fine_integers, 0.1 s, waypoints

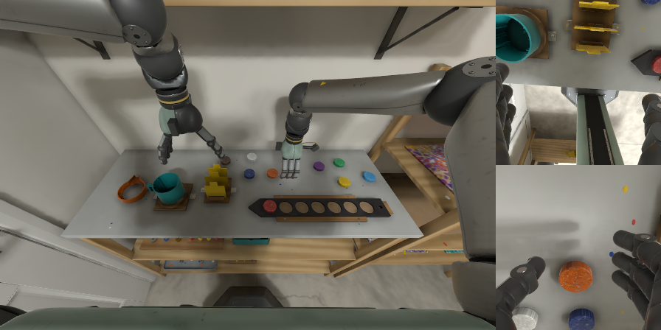R 590 -156 55, -1 0 -100, -100 -1 1, 67, tips 0 -43 145, 23 42 146, 0 42 146, -23 42 147. L 462 151 256, 0 0 -100, 0 -100 0, 126, tips 0 76 145, 23 -74 147, 0 -74 147, -23 -74 147. Base. Camera 135 0 568, 68 0 -74, 0 -100 0
59011,-15637,5518,22255,-22141,-146,6696,0,-4306,14506,2303,4193,14648,0,4160,14633,-2303,4232,14658,46181,15096,25569,31415,6,-23,12610,0,7574,14486,2303,-7403,14656,0,-7403,14656,-2303,-7403,14656,0,0,0

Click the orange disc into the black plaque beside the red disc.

59388,-15844,5455,22176,-22236,-79,6787,0,-4344,14506,2303,4210,14698,0,4172,14624,-2303,4262,14677,46174,15083,25550,31414,6,-12,12610,0,7574,14486,2303,-7403,14656,0,-7403,14656,-2303,-7403,14656,9,60,-1
